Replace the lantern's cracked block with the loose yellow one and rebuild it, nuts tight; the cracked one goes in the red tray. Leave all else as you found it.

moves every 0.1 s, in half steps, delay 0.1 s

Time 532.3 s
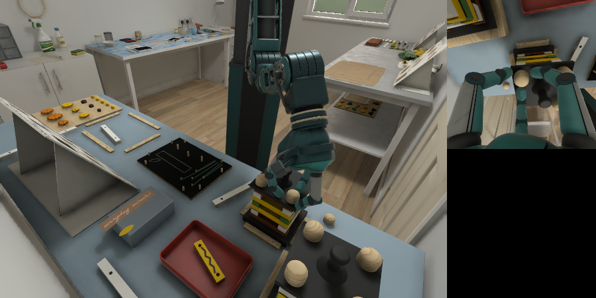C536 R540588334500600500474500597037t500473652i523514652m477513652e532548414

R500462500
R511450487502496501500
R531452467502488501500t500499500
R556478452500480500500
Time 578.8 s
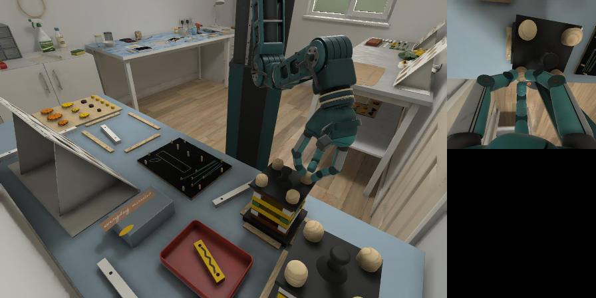C536 R553584348488599499450495586012t500485653i513507652m488507651e537552423

R498498499513394500500m494503502
R498498499513390500500t500499500i501501500m497502501
R501500498513388500500t500499502m500500501
R501500496513396500500m502499500
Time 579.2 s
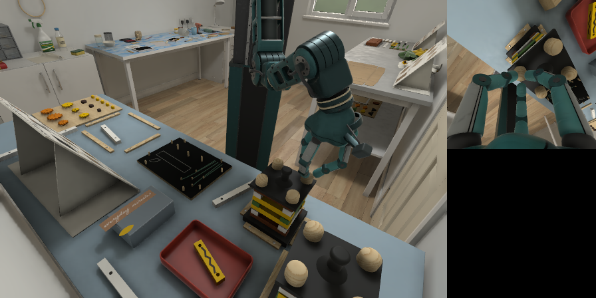C536 R552584348487599499404488525016t500484651i513508652m484509653e535549416

R501498498509436499500
hold
hold
hold
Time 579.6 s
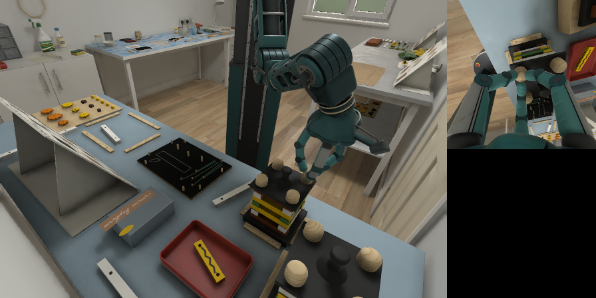C536 R553584348488599499402488485016t500484652i514508652m486508653e535545409

R500500500
R501502498
R501510498
R498518499500508500500
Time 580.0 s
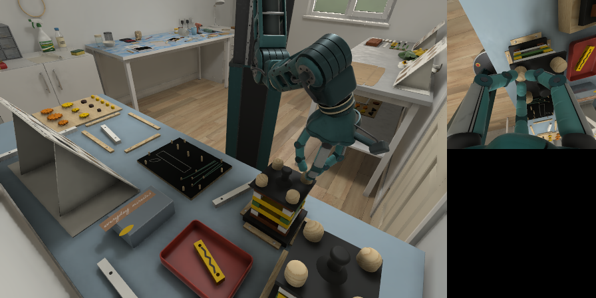C536 R553584348488599499402488486016t500484652i514508652m486508653e535545409

R497516501494546500500
R497510501489586500500t500501501i500500501m502499499
R497508501487606500500m504498498
R498510499487612500500t500502501m505497497
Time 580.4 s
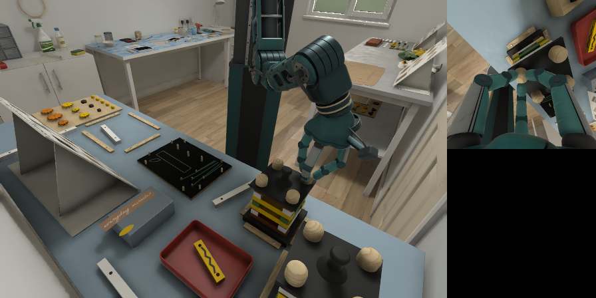C536 R553585348488599499405489528018t500483653i515508653m485509653e534548414

R498510499487614500500t500503500i498499500m507496496
R498508499485604499500i497498500m508496496
R500498500489566500500t500504498i496498499m509495496
R502490501497518501500
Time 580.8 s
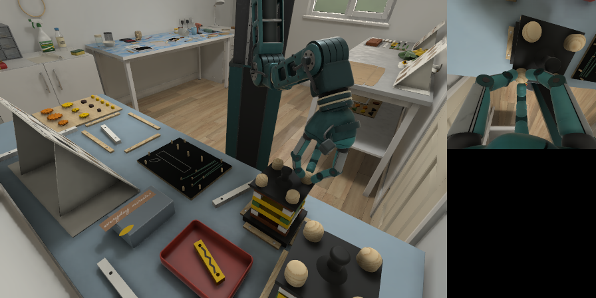C536 R553585348488599499451496587017t500483654i515508654m486508652e536552423

R500492500506458502500t500501498i499499498m500500501
R499498497510412502500t500498499i500500498m497502503
R499500497513394500500m492505505
R498500499513390500500t500499501i501501500m491505504
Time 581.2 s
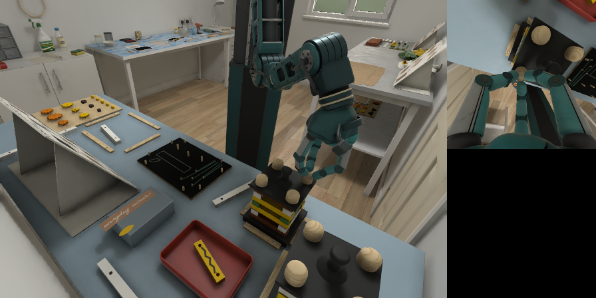C536 R553584348487599499422491562014t500484652i513507652m487508653e536551421

R498500499515388501500m496503502
R501500498513396500500i501500501m501499499
R501508498509434499500m505497497
R498516499503484499500
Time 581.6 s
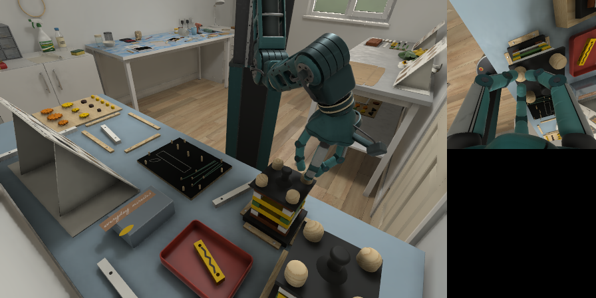C536 R553584348487599498401487496019t500484653i514508652m481511655e535546411

R497514501496544499500
R497510503492590499500m505497497
R497510501487608500500m507496497
R498510499487612500500i498499499m508495496
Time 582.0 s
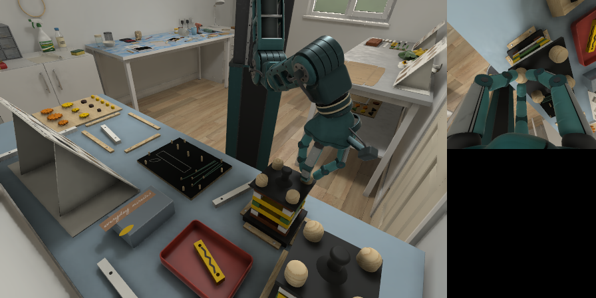C536 R553586348488599499405489528018t500483653i515509653m485509653e534548414

R498508499487614500500t500502500i497498499m509495496
R498506499485606499500i496498499m510494497
R500498500489566500500t500505499i495497499m510494497
R501490498496518501500
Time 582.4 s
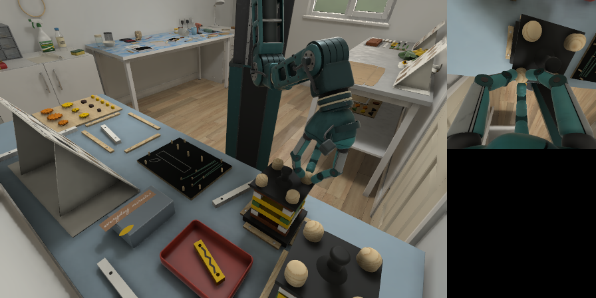C536 R553585349488599499451495587017t500482654i515508653m486508652e536552423

R499492496504460501500
R499496496510414502500t500500499i501500499m496502500
R497500497513394500500i503502499m493504500
R497500497513390500500t500496499i504502500m490506501
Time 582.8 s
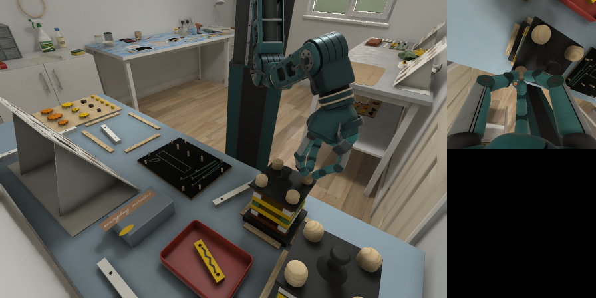C536 R553584349487599499422490562011t500486652i512507652m489506652e536551421

R501500498513390500500t500498500i502501501m496502501
R503500499513396500500i500500501m501499501
R500508500509436499500t500501501m504498500
R498516499503486499500
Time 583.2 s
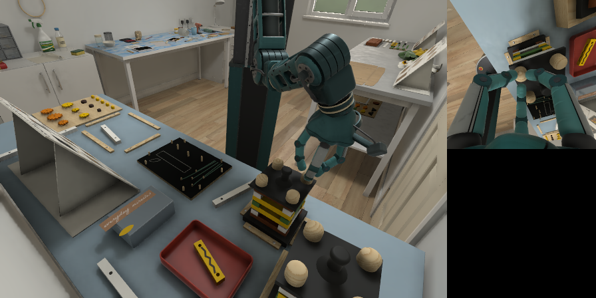C536 R553584348488599498401487489019t500483652i515508653m483510653e535546410

R498514499496542499500
R496508501490588498500t500502500m504498499
R497508501487610500500t500504499i498499499m506497498
R498508499487614500500t500506498m507496498
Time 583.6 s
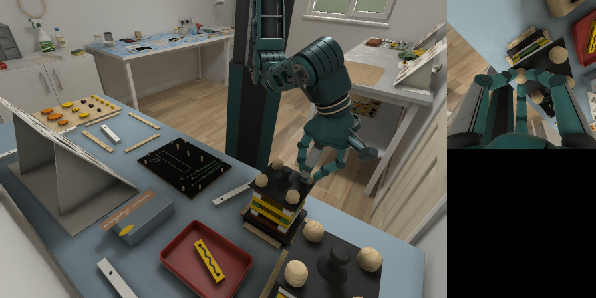C536 R553586348488599499402489518019t500482653i515509653m484509653e534548414

R498508499485614499500t500508497i496498499m508495498
R500506500485606499500t500509496m509495498
R501498498489566500500t500511495i495497498m510494497
R501490498496518501500
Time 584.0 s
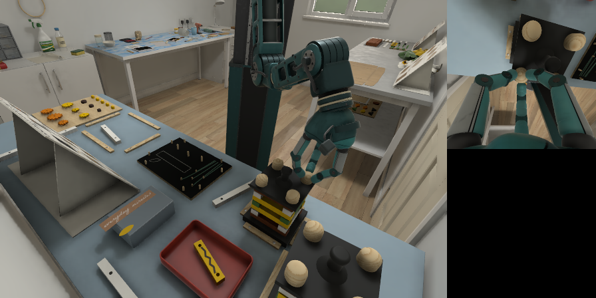C536 R553585349488599500451495587017t500483653i515508653m486508653e536552423

R501492498504460501500t500499500i499500499m500500499
R499498497510414502500t500493503m497502498
R497500497512394502500t500487505i503502501m493504499
R499498497513390500500t500492503i501501501
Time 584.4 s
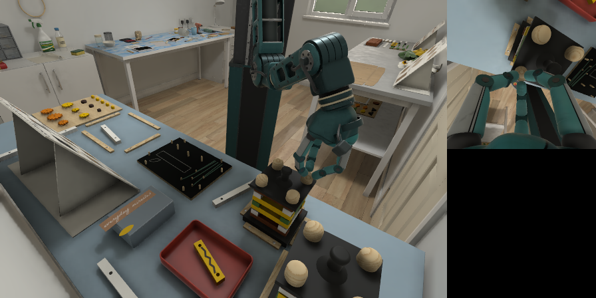C536 R553584349487599500422490562014t500484652i513507652m487507651e536551421

R501498498513390498500t500499500m499501501
R501500498513398498500t500504498m502499501
R501510498509436499500t500505498
R498516499503484499500
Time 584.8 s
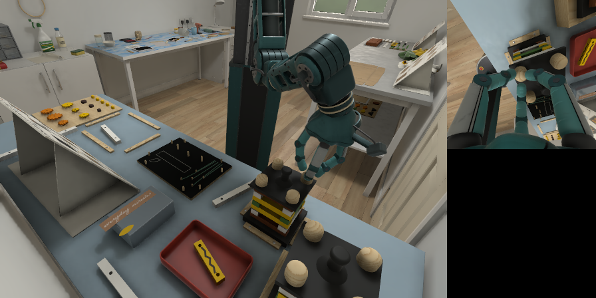C536 R553584348488599499401488489018t500482653i514508653m485509652e535546410

R497512501494542500500t500502500
R497510501489590500500t500503500i500500499m503498500
R498508499487610500500t500504500i499499499m504498500
R498508499485614499500t500507498i497498498m506497499
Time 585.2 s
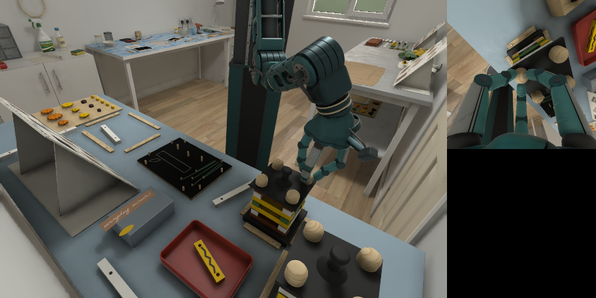C536 R553586348488599499405488528020t500481654i516509653m484509653e534548414

R498506499485614499500t500510496i495497497m508496498
R498502499485606499500t500511494i493496497m510494496
R499494497489566500500t500513493i491495497m512493494
R498486499496518501500
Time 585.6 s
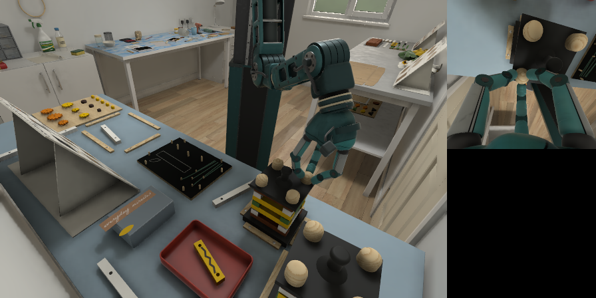C536 R553586348488599500451494587019t500484653i516510653m484509654e536552423

R497488501504460501500
R498496499508414501500t500492504i501500500m499501499
R499500497513394500500t500485507i505503502m494503501
R499500496513390500500t500482508i507504503m490506503
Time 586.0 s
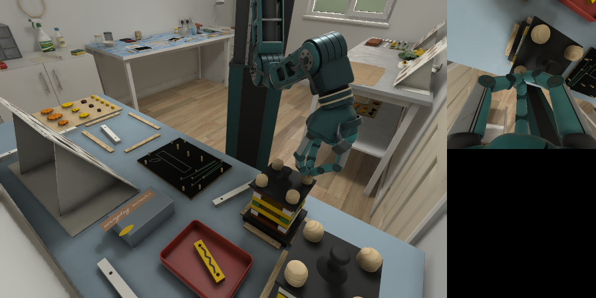C536 R553584349487599499422491562007t500490650i511506651m490506651e536551421

R499500496513390500500t500488504i503502501m495503502
R501500498513398500500t500501500i499500500m500500501
R503498499509436499500t500507497i498499499m503498499
Rt500508497
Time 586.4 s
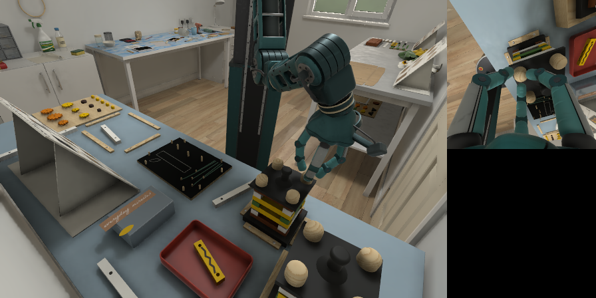C536 R553584348487599498401487490023t500477655i515509653m484509653e535546411

hold
R498500499500500500500t500502499
hold
R500500500
R500500500501502498500t500497500i502501500m498501500
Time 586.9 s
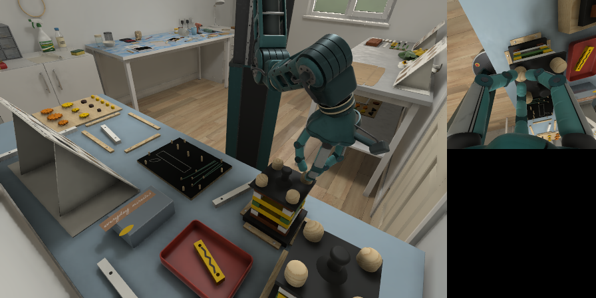C536 R553584348488599499402488485016t500484653i514508653m486508652e535545409

R496504501501504485500t500492500i507504500m493504500
R492510499503508475500t500490500i508505500m492505500
R494518500502506482500t500493500
R497522501
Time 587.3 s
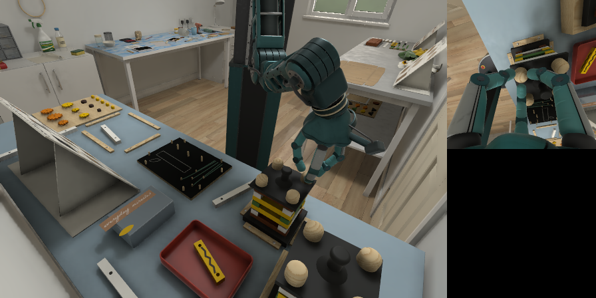C536 R552585348497600500401497488028t500477652i519511653m481511652e532546409

R500516500
hold
hold
hold
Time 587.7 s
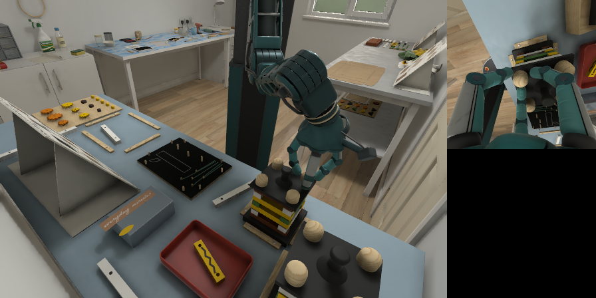C536 R552588348500600500401500489035t500474653i522513653m478513652e531546410

Rt500503500i497498500m502499500
Rt500509500i495497500m507496500
Rt500505500m509495500
Rt500505500i495497500m504498500
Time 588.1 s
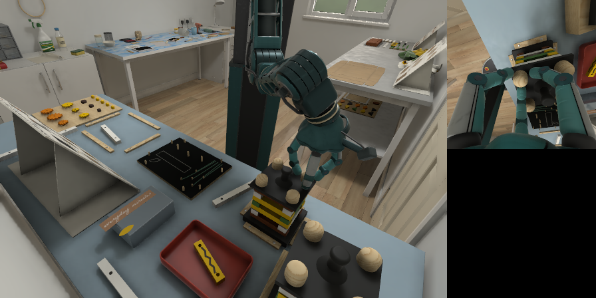C536 R552588348500600500401500489033t500475653i521512653m478513652e531546410

Rt500499500i495497500m500500499
Rt500512495i487492493m514492493
Rt500522488i476486483m526485483
Rt500523488i476486483m527485483
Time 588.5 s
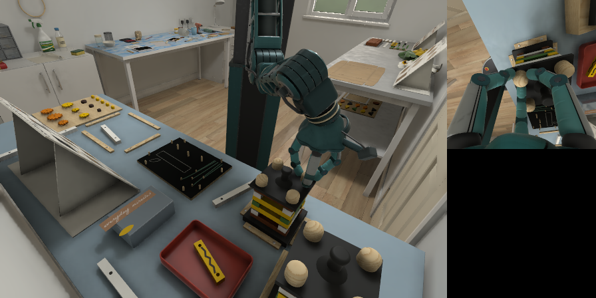C536 R552588348500600500401500489023t500479653i516509653m482510652e531546410

R500498500500506500500i478487485
R499498502500536500500t500524487i475486482m529483480
R499498502500568500500t500526485i472484479m532481477
R499498502500584500500t500529483i470483476m535480473
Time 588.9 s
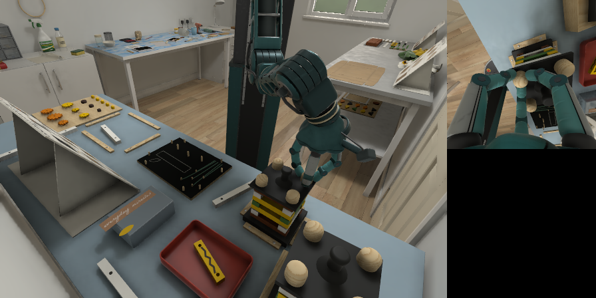C536 R552588348500600501400500494020t500481652i514508651m483510652e531547412

R501498503498580499500
R504498501498550499500i471484477
R504498501497520501500i472484478m534479474
hold
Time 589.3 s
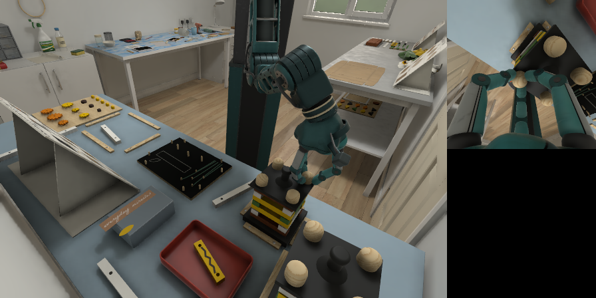C536 R552588348501600500413500549019t500481652i513508651m483510652e532551419

R503498499500502500500m534479473
Rm534479473
Rm534479473
Rt500529482m534478472
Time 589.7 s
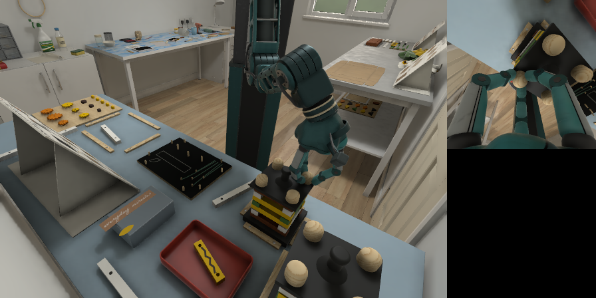C536 R552588348500600500414500551019t500481652i513508651m483510652e532551420

Rt500523488i478487485m527483481
Rt500508497i492495496m510494495
Rt500499500i501500500m500500501
Rt500499500m499500500
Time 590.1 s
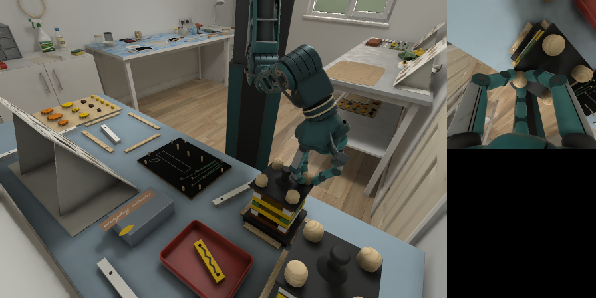C536 R552588348500600500414500551020t500481652i513508651m483510652e532551420

Rt500498500i501501500m499501500
R502500501t500498499i501500499m499501499
Rt500495499i504503499m497502499
Rt500496500i506503500m496502500
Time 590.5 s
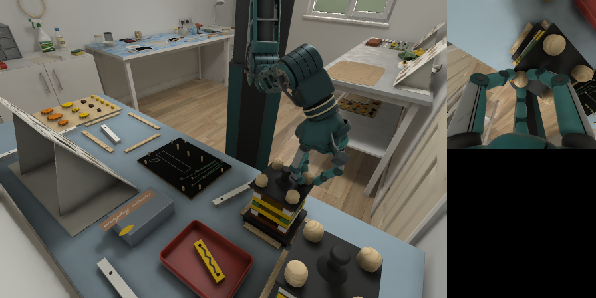C536 R552588348500600500414500551026t500478652i517510652m480511653e532551420

Ri506504501m497502500
Ri504502501
hold
hold
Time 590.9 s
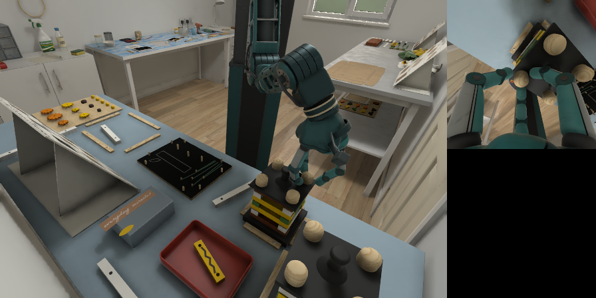C536 R552588348500600500414500551036t500474652i522513652m477513652e532551420

R500500500500494500500
R500500500500464500500
R500500500500432500500
R498500499500418500500
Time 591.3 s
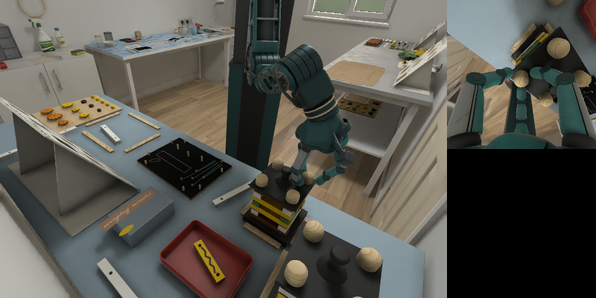C536 R552588348500600500406500535036t500474652i523513652m477513652e532550418

R499500497500420500500
R501498498500450500500
R502498501501482498500
hold
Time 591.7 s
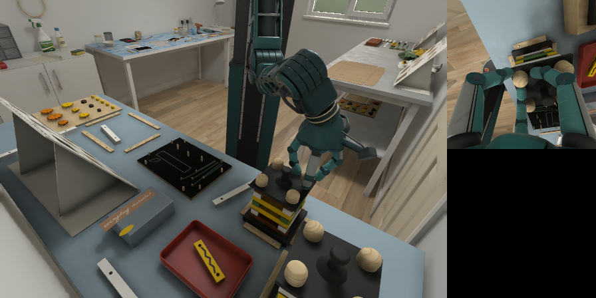C536 R552588348500600500401500489036t500474652i523513652m477513652e531546411

hold
Rt500502500i499499500m502499500
Rt500508500i494496500m507496500
Rt500503500i498499500m502499500
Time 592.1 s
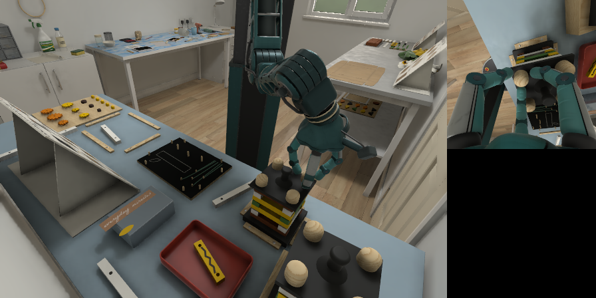C536 R552588348501600500401501489034t500475652i522513652m478513652e531546410

Rt500508497i490494496m510494496
Rt500517491i479488488m522488487
Rt500525486i470483480m530482479
R498500499500506500500t500521489i476486485m526485483
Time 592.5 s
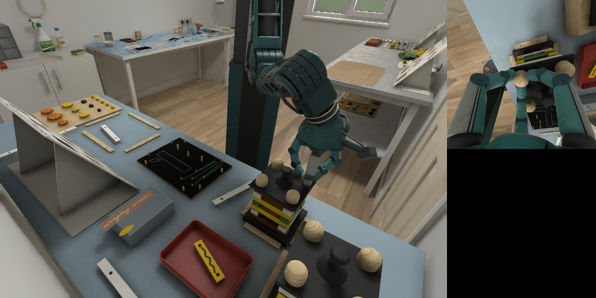C536 R552588348501600500401501489021t500481651i516509650m483510651e531546410

R498500499499536502500t500520490i478487486m525486484
R500500500499568502500t500519491i479488487m524486485
R500500500500584500500t500521489i477486484m526484482
R498500499500580500500t500523487i474485481m529483479
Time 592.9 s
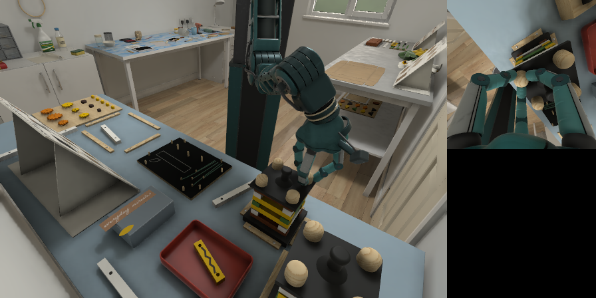C536 R552588348500600500403500523020t500482651i515509650m484509651e531548414

R500500500500550500500t500526485i471483478m532481476
R500500500500520500500
Rt500525485
hold
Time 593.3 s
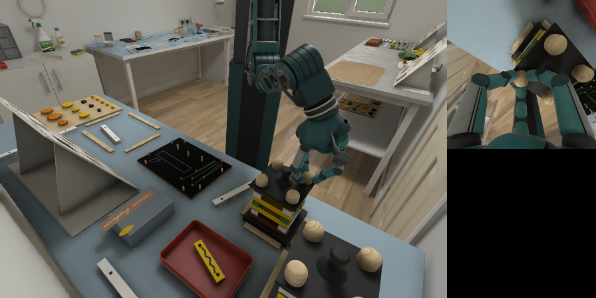C536 R552588348500600500413500550019t500482651i515509650m484509651e532551419

Rt500519490i477487485m525485484
Rt500507497i491495496m509495496
Rt500499500i501500500m499500500
Rt500499500
Rt500499500i501501500m499501500
Rt500498500i502501500m499501500
hold
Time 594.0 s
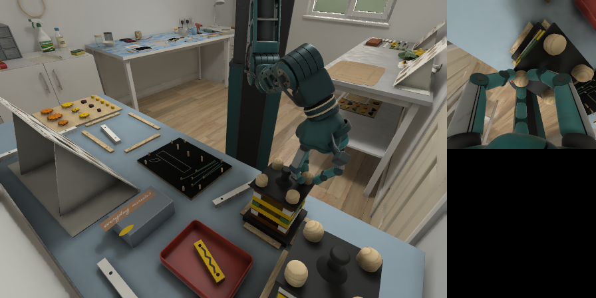C536 R552588348500600500414500551026t500479651i518510651m481511652e532551419

Rt500498499m499501499
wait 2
Rt500498501i502501501m498501501
Ri503502501
R500496500t500497501m498501501
R500476500t500498501i503502501m498501501
R495452502500498500500
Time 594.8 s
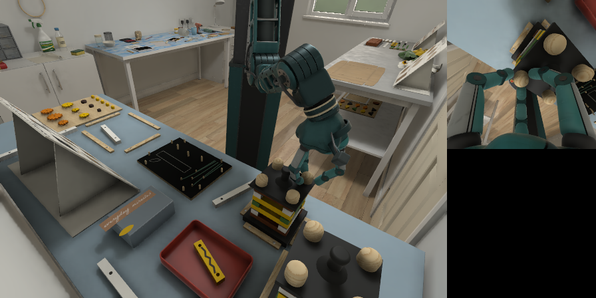C536 R552588348500600500414500551032t500476652i520512651m479512652e532551420

R479440516500486500500
R458444534500472500500
R437470550500464500500
R430502558500462500500
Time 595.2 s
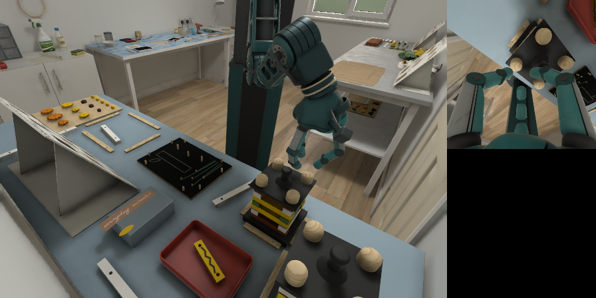C536 R548577352500600500409500542035t500474652i522513652m478513652e530550418

R451532540502470501500
R479544518502480501500
R496532505502488501500
R500512500
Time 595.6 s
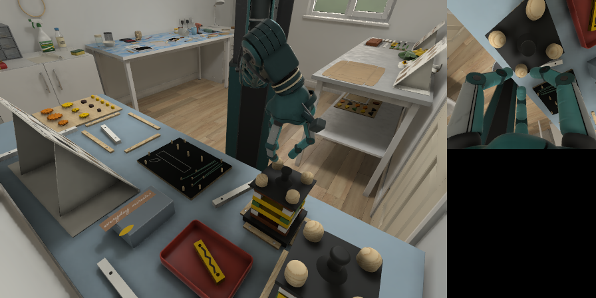C536 R537581360500600499402500521035t500474652i522513652m478513652e526552423

hold
hold
hold
hold
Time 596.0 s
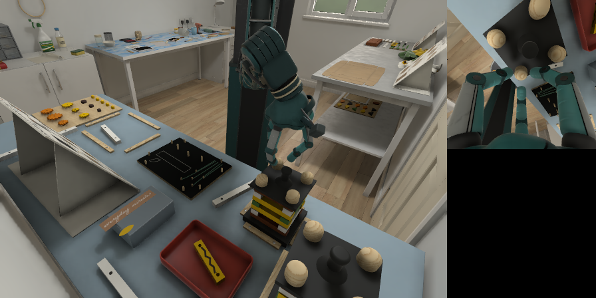C536 R537583360500600500402500519035t500474652i522513652m478513652e526552423

R500512500
R500524500
R500528500
R500522500
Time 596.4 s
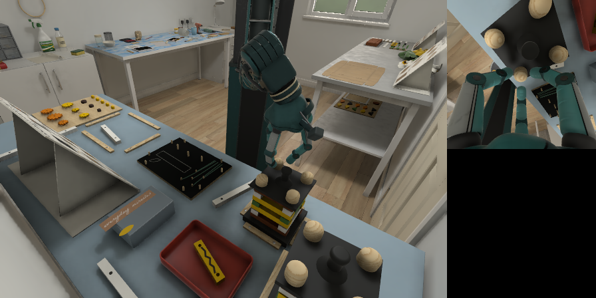C536 R537585360500600500402500519035t500474652i522513652m478513652e526553424

R500512500
hold
hold
R500500500t500502500i498499500m502499500
Rt500508500i493496500m507496500
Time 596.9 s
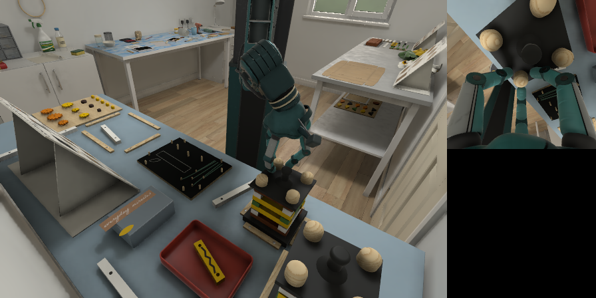C536 R537588360500600500402500519035t500474652i522513652m478513652e526553425

Rt500503499i497498499m504498499
Rt500512495i485491493m515491493
Rt500499500i498499500m501500500
Ri502501501
